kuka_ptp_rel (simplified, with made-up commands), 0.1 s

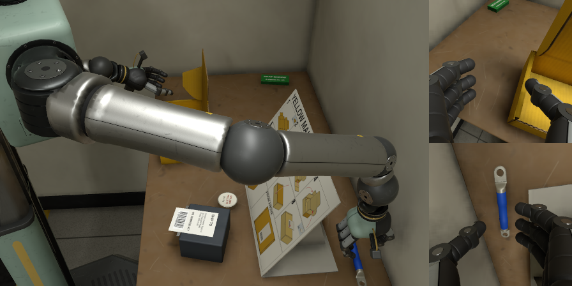R joints 87 48 -115 56 -56 15 -51, 637 -481 92, 15 6 -99, -90 43 -11, 38, tips 0 -29 145, 23 27 146, 0 27 146, -23 28 147. L joints -45 25 9 132 -4 -29 119, 423 324 119, 86 -2 -52, -1 -100 1, 65, tips 0 42 145, 23 -41 147, 0 -40 146, -23 -41 146. Torso joints 817. Base. Camera 87 -892 942, 30 69 -66, 91 -41 -2

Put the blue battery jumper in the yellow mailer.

R: PTP_REL {A1 -1.25, A2 -2.20, A3 -0.52, A4 -2.57, A5 0.30, A6 0.38, A7 -0.14}
L: GRIP(65.5)
